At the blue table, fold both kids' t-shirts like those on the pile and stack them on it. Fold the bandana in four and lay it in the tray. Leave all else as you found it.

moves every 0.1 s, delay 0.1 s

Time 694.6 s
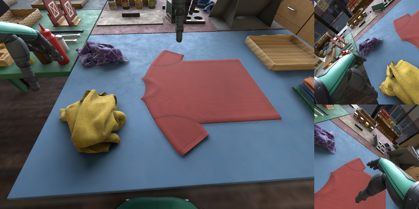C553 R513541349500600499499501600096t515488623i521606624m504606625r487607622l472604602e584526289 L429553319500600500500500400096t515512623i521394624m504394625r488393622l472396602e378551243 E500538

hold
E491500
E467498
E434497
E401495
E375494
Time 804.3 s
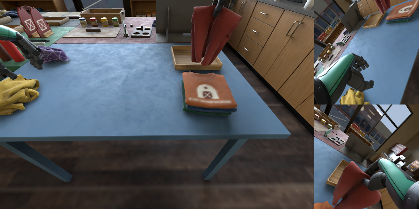C545 R548524385503593537507463592001t516538623i521556626m504554625r487548622l472551609e595503274 L409546330500600500447500415045t515483625i521423626m504423625r488422622l473421609e374533237 E500530

hold
hold
hold
hold
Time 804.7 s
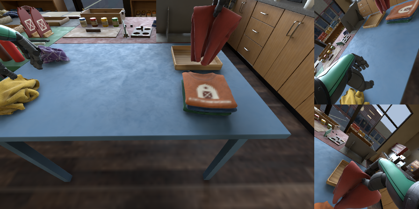C545 R548524385503593537507463592001t516538623i521556626m504554625r487548622l472551609e595503274 L409546330500600500447500415045t515483625i521423626m504423625r488422622l473421609e374533237 E500530

hold
hold
hold
hold
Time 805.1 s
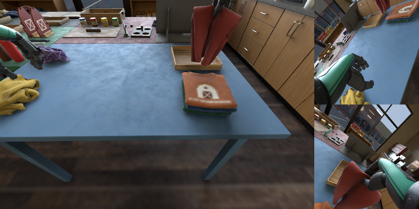C545 R548524385503593537507463592001t516538623i521556626m504554625r487548622l472551609e595503274 L409546330500600500447500415045t515483625i521423626m504423625r488422622l473421609e374533238 E500530

hold
hold
hold
hold
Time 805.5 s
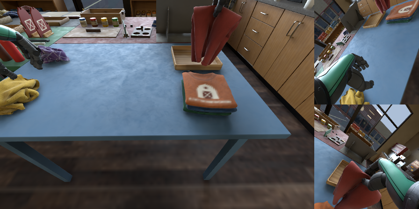C545 R548524385503593537507463592001t516538623i521556626m504554625r487548622l472551609e595503274 L409546330500600500447500415045t515483625i521423626m504423625r488422622l473421609e374533238 E500530

hold
hold
hold
hold
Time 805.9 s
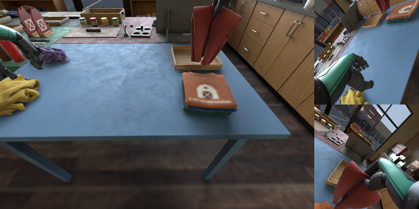C545 R548524385503593537507463592001t516538623i521556626m504554625r487548622l472551609e595503274 L409546330500600500447500415045t515483625i521423626m504423625r488422622l473421609e374533237 E500530

hold
hold
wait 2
R499500500
R497500500 B500499499
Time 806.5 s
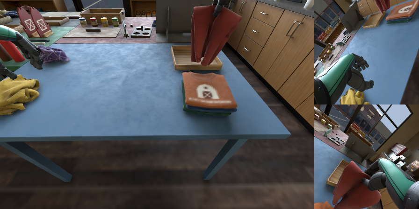C545 R548524385503593537507463592001t516538623i521556626m504554625r487548622l472551609e595503274 L409546330500600500447500415045t515483625i521423626m504423625r488422622l473421609e374533238 E500530

R494499499500499500500 B501499497
R491499499 B502498494
R487500500500498500500 B503498492
R484500500500498500500 B503497490
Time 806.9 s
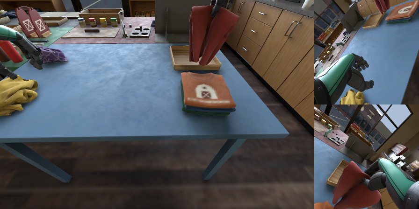C545 R546524384503593537507463593001t516538623i521556626m504554625r487548622l472551609e594503275 L409546330500600500447500415045t515483625i521423626m504423625r488422622l473421609e374533238 E500530

R481499500500497500500 B504496488
R477499499500497500500 B505495486
R475500499500497500500e488496505 B505495484
R472500499500496500500e487494504 B505495483
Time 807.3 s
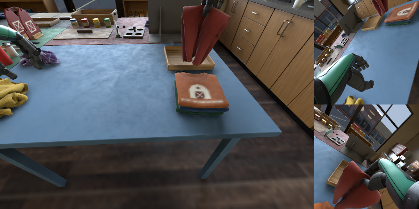C545 R538524384501593537503463593001t516538623i521556626m504554625r487548622l472551609e590502278 L409546330500600500447500415045t515483625i521423626m504423625r488422622l473421609e374533238 E500530

R470498497501496500500 B506494481
R467499496501496500500 B507493480
R466500497500496501500 B507493479
R465501497500495501500 B507493478
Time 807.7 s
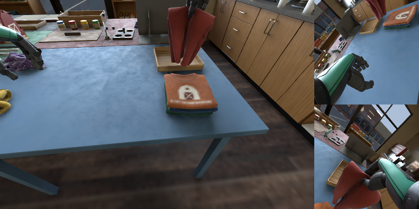C545 R525525384499592538498462592001t516538623i521556626m504554625r487548622l472551609e584501280 L409547330500600500447500415045t515483625i521423626m504423625r488422622l473421609e374533238 E500530

R463499495500495500500 B508493476
R462498493500495500500e479496506 B508492476
R462499493500495500500e479496505 B508492476
R462500492500495500500e479498505 B508492476
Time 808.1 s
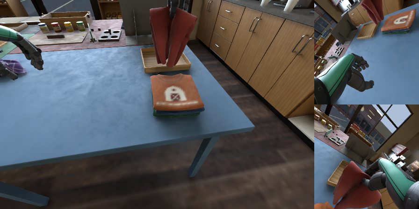C545 R509525381496593537491463592001t516538623i521556626m504554625r487548622l472551609e576501283 L409547330500600500447500415045t515483625i521423626m504423625r488422622l473421609e374533238 E500530

R463499492501495500500e480498504 B508492475
R462500491501495500500e480498503 B508492475
R463499490500495500500e478498503 B508493476
R464499490500495500500 B507493477
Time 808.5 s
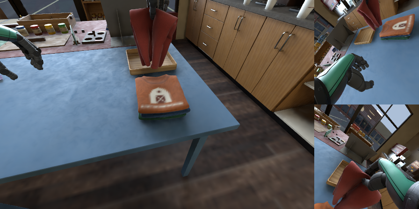C545 R492525378494593537485462591001t516538623i521556626m504554625r487548622l472551609e567499284 L409547330500600500447500415045t515483625i521423626m504423625r488422622l473421609e374533238 E500530

R465499490500496500500 B507493478
R468499490500496501500 B507493479
R470499490500496501500 B507493480
R473500491500496500500 B506494481
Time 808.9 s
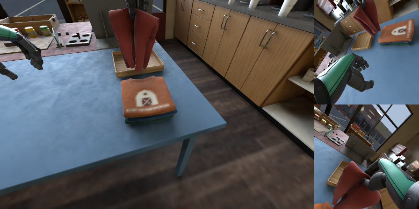C545 R477525374491593536479462590001t516538623i521556626m504554625r487548622l472551609e558500286 L409546330500600500447500415045t515483625i521423626m504423625r488422622l473421609e374533238 E500530

R475499490501496500500e484497499 B506495483
R476499491501497500500 B505495484
R479498492500497500500 B504495486
R483499493 B504496488
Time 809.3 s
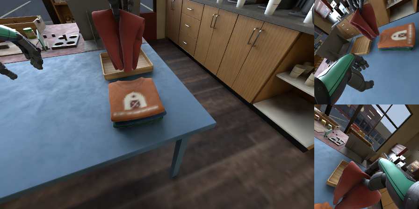C545 R466524370489593536474462589001t516538623i521556626m504554625r487548622l472551609e551499285 L409546330500600500447500415045t515483625i521423626m504423625r488422622l473421609e374533238 E500530

R487499494500498500500 B504497491
R489500495 B503498493
R491500496500499500500 B501498494
R495498497
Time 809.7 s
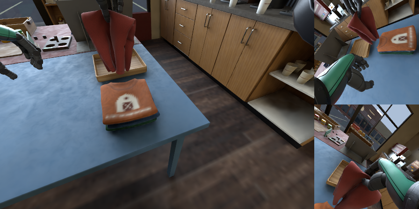C545 R460525367488593535472463588001t516538623i521556626m504554625r487548622l472551609e547500285 L409546330500600500447500415045t515483625i521423626m504423625r488422622l473421609e374533237 E500530

hold
R500499499
hold
hold
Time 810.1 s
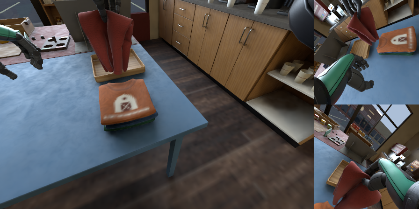C545 R459524367488593536471463588001t516538623i521556626m504554625r487548622l472551609e546500285 L409546330500600500447500415045t515483625i521423626m504423625r488422622l473421609e374533238 E500530

hold
hold
hold
hold
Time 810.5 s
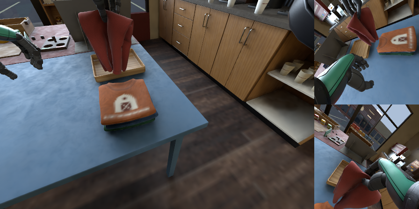C545 R459524367488593535471463588001t516538623i521556626m504554625r487548622l472551609e546500285 L409546330500600500447500415045t515483625i521423626m504423625r488422622l473421609e374533238 E500530

hold
hold
hold
Lt513494500i500490500m500497501
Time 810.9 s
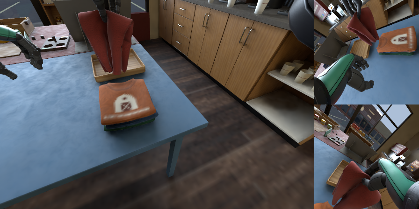C545 R459524367488593535471463588001t516538623i521556626m504554625r487548622l472551609e546500285 L409546330500600500447500415045t515483625i521423626m504423625r488422622l473421609e374533237 E500530

Lt540474494i502473497m500485502r499490501l499497500
Lt552452479i504450485m500449495r498469498l496489498
Lt539436462i505448475m500433481r496449488l492474491
Lt503435454i503465479m500444475r496452481l490465482
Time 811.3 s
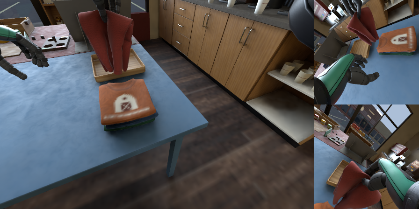C545 R459524367488593536471463588001t516538623i521556626m504554625r487548622l472551609e546500285 L409546330500600500447500415047t553462620i523396623m504404628r487410623l471417608e374533238 E500530

Lt491458467i502484487r497465479l492473483
Lt486478483i501492492r499483486l496485488
Lt493493495m500497496r499492491l498493493
Lt495497499r500497496l499495495
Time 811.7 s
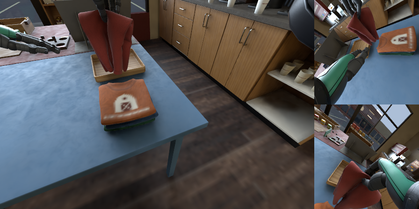C545 R459524367488593536471463588001t516538623i521556626m504554625r487548622l472551609e546500285 L409546330500600500447500415030t561399575i526360600m504348604r483358601l461382590e374533238 E500530

Lt497499501
hold
hold
hold
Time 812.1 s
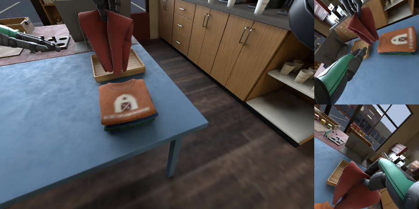C545 R459524367488593536471463588001t516538623i521556626m504554625r487548622l472551609e546500285 L409546330500600500447500415030t556396574i527357597m504347602r482355597l460377586e374533238 E500530

Lt501500500
hold
hold
hold
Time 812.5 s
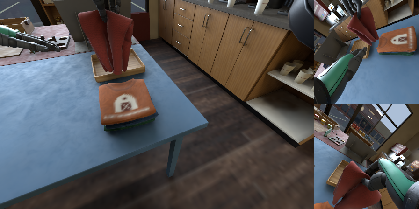C545 R459524367488593536471463588001t516538623i521556626m504554625r487548622l472551609e546500285 L409546330500600500447500415030t557397575i527357597m504347602r482355597l460377586e374533238 E500530

Lt498499500
L502500498501501500500
L506502496502503499500
L511504493503506497500t501500500
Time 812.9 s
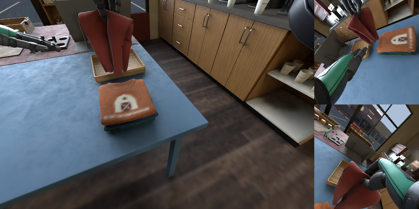C545 R459524367488593535471463588001t516538623i521556626m504554625r487548622l472551609e546500285 L409546330500600500446500416030t556396575i527357597m504347602r482355597l460377586e374533237 E500530

L515505491504508496500
L517506490506509496500
L520507490506509495500t499500500
L522507491506510494500t498499500
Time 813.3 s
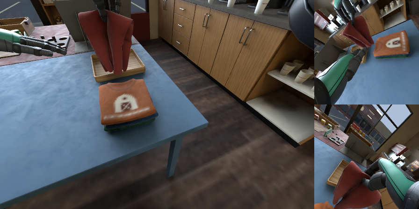C545 R459524367488593535471463588001t516538623i521556626m504554625r487548622l472551609e546500285 L415549327505600506438508422030t558397574i527357597m504347602r482355597l460377586e373532232 E500530

L523508492506511494500
L524508493506511493500t499500500
L524507494505511493500
L524507497505511493500
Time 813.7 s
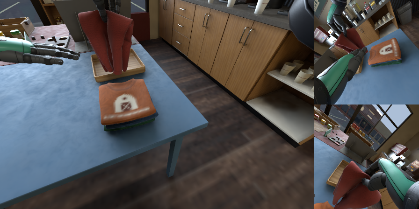C545 R459524367488593535471463588001t516538623i521556626m504554625r487548622l472551609e546500285 L425552324515598514428520434029t556396574i527357597m504347602r482355597l460377586e372531227 E500530

L522507501504510494500t500499500
L522506504503509494500
L524505506503508494500
L526505508504507495500
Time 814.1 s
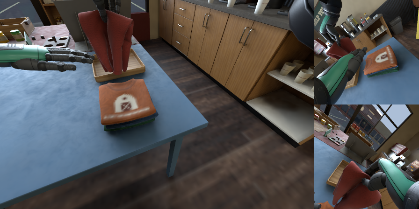C545 R459524367488593536471463588001t516538623i521556626m504554625r487548622l472551609e546500285 L436555324526595517421531447029t556396574i527357597m504347602r482355597l460377586e373533229 E500530

L528505510503507495500t501500500
L530505511503508494500t501500500
L532505512503508494500
L532505512503507495500t501500500e510512526
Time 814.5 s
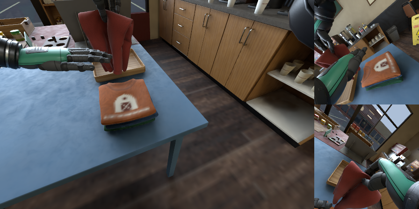C545 R459524367488593536471463588001t516538623i521556626m504554625r487548622l472551609e546500285 L448557328535592518418539458030t557396574i527357597m504347602r482355597l460377586e375538238 E500530

L531504511502507495500t500501500e511511525
L529503510502506495500t499500500e512511524
L526503509502505496500t497499500
L522502508502504497500t492497500
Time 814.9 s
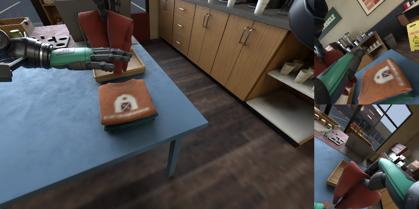C545 R459524367488593536471463588001t516538623i521556626m504554625r487548622l472551609e546500285 L461559334543589516417546468031t558397574i527357597m504347602r482355597l460377586e379544249 E500530

L517501506501503497500t495498500
L511501503t501500500
hold
L501500500
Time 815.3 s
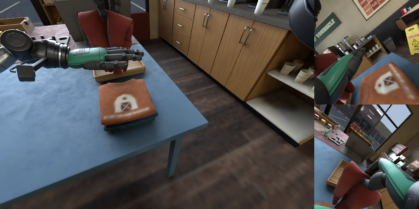C545 R459524367488593536471463588001t516538623i521556626m504554625r487548622l472551609e546500285 L469560336547587515418550473028t552395574i527357597m504347602r482355597l460377586e383547255 E500530

hold
Lt501501500
R501500498 L500499501
R501500496501500500500 L500499502500501500500t500500501
R502500494503500501500 L500500504
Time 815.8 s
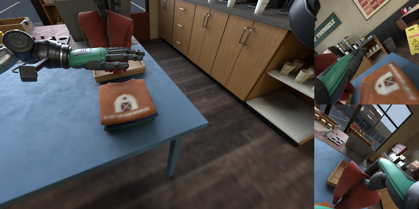C545 R459525366488593536471463588001t516538623i521556626m504554625r487548622l472551609e547500285 L469560337547587516418550473030t556396574i527357597m504347602r482355597l460377586e383547256 E500530

R503500493503500501500 L501501506
R504500491503500501500 L501501507
R504501489504500501500 L501501508
R504501488504500501500 L500501509
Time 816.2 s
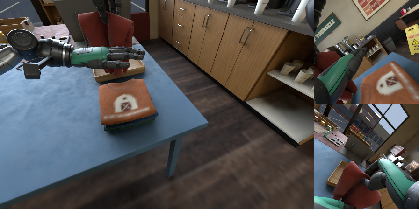C545 R460525364487591539472459587001t516538623i521556626m504554625r487548622l472551609e550498285 L470560339548587515418550473030t556396575i527357597m504347602r482355597l460377586e385548257 E500530

R504502488504500501500 L501501509
R505502487505500501500 L500502509
R505503487505500502500e514494496 L500502509
R505503487505500502500t500512496l500499500 L500502510
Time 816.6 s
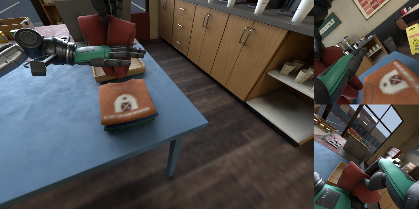C545 R462526359486588545473452584001t516538623i521556626m504554625r487548622l472551609e556497284 L470561343547587515418550473030t555396575i527357597m504347602r482355597l460377586e387549260 E500530

R504503487504500501500 L500502510
R504503487504500501500 L500503510
R504503487504500501500 L499503510
R505503488504500501500i499489496 L499503508
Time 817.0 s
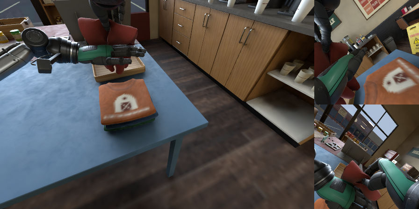C545 R464527354483584551474446580001t516538624i521556626m504554625r487548622l472550609e561495283 L469562347547587515417550473030t555396575i527357597m504347602r482355597l460377586e389550263 E500530

R504503488503500501500 L498502507
R503504489503500501500 L498503507l500500499
R503505490503500501500i500489496e505498498 L498503507e502498503
R503507490503500501500e505498498 L498505507l499500499
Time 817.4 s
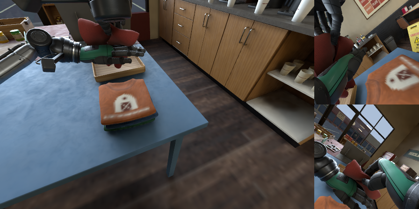C545 R465528349482581556475441577001t516538624i520556626m504554625r487548622l472550609e564495282 L469563351547587515417550473030t555396575i527357597m504347602r482355597l460377586e391551265 E500530

R504508490503500501500 L497505507
R504510490502500501500 L497506507
R504511490502500500500 L498507507
R503511491503500500500 L498507506
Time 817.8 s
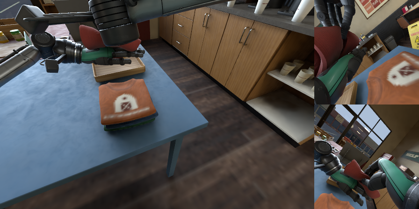C545 R467532345480578559476438574001t516538624i521556626m504554625r487548622l472550609e566495282 L468566354547587515417550473030t555396575i527357597m504347602r482355597l460377585e392551267 E500530

R503511491503500501500 L498507506
R502511492502500501500 L498506505
R502510493 L498506504
R502508494501500500500e500500500 L498504504l500499500
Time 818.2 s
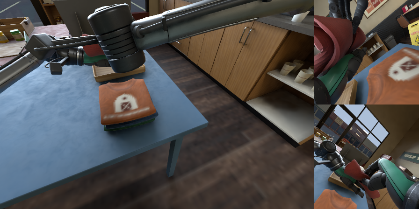C545 R468537342480576562477434572001t516538624i521556626m504554625r487548622l472550609e567497283 L467569356547587515417550473030t555396575i527357597m504347602r482355597l460377585e394552268 E500530

R502506495 L499503503
R501503497501500500500 L499502502l501500501
L500501500
R500500499 Ll500500499
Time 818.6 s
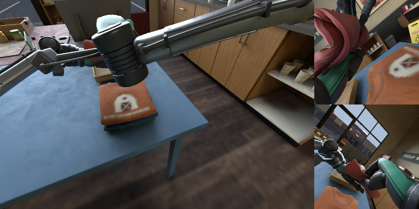C545 R469540340480575563477433571001t516538624i521556626m504554625r487548622l472550609e567498283 L466571358547587515417550473030t555396575i527357597m504347602r482355597l460376585e395553269 E500530

hold
hold
Ll500499499
hold
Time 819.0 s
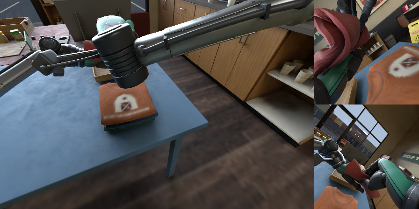C545 R469540340480575563477433571001t516538624i521556626m504554625r487548622l472550609e567498283 L466571358547587515417550473030t555396575i527357597m504347602r482355597l460378587e395553269 E500530

Ll500498498
Ll499498498
hold
hold
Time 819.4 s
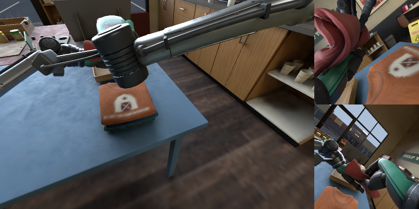C545 R469540340480575563477433571001t516538624i521556626m504554625r487548622l472550609e567498283 L466571358547587515417550473030t555396575i527357597m504347602r482355597l460376584e395553269 E500530

Ll500501500
Ll500501501
hold
hold
R501502498 L500501500
